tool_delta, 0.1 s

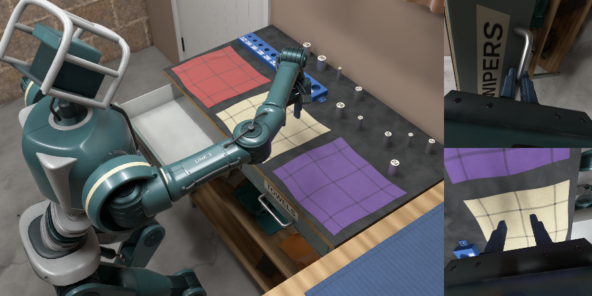R 141 998 1110, 0 100 0, -83 0 -55, 44. L -358 1197 1169, 73 50 47, -43 87 -27, 10. Base. Camera 1884, -4 71 71, 100 6 0

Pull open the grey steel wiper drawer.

R500500500 L500505495499500500490 B500500500
